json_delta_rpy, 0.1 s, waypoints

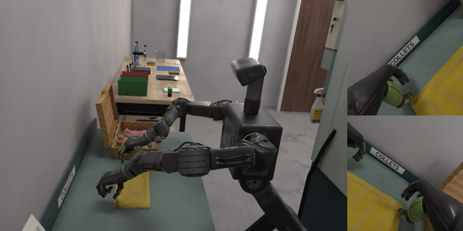R 537 -115 62, 29 12 -95, 95 6 29, 29, tips 15 25 124, 24 69 125, 6 68 125, -10 40 66, -21 39 59. L 586 132 45, 14 -3 -99, -97 21 -14, 28, tips 15 -26 124, 24 -68 125, 6 -68 125, -10 -40 66, -22 -39 60. Base. Camera 439 1202 792, -8 -93 -35, -100 6 7

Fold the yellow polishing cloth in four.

{"right": {"position": {"x": -2.1, "y": 0.1, "z": 11.3}, "rotation": {"roll": -0.1, "pitch": 0.4, "yaw": -0.1}, "thumb": {"thumb_x": 0.0, "thumb_y": -0.7, "thumb_z": 0.0}, "index": {"index_x": 0.0, "index_y": 0.6, "index_z": -0.2}, "middle": {"middle_x": -0.1, "middle_y": 0.7, "middle_z": 0.1}, "ring": {"ring_x": 0.0, "ring_y": 0.0, "ring_z": -0.3}, "little": {"little_x": 0.2, "little_y": -0.3, "little_z": -1.0}}, "left": {"position": {"x": 2.5, "y": -0.4, "z": 17.0}, "thumb": {"thumb_x": 0.2, "thumb_y": -0.1, "thumb_z": 0.0}, "index": {"index_x": 0.1, "index_y": 0.7, "index_z": 1.0}, "middle": {"middle_x": -0.1, "middle_y": -1.2, "middle_z": 0.1}, "ring": {"ring_x": -0.1, "ring_y": 0.1, "ring_z": 0.0}, "little": {"little_x": 0.3, "little_y": 0.0, "little_z": 0.0}}, "base": {"forward": -0.2, "left": 0.0, "turn_left": 0.0}}
